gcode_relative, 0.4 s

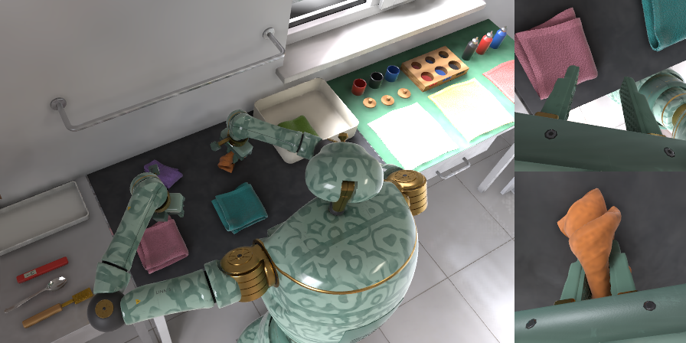R 592 -3 33, 13 5 -99, 96 26 14, 17. L 391 302 207, 14 -27 -95, -54 -83 15, 45. Base. Camera -288 493 1451, 46 -32 -83, -49 -87 6

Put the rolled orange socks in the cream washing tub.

T1 G91 G1 X-1.1 Y-0.8 Z24.4 A-0.3 B0.3 C-0.3 S15.1
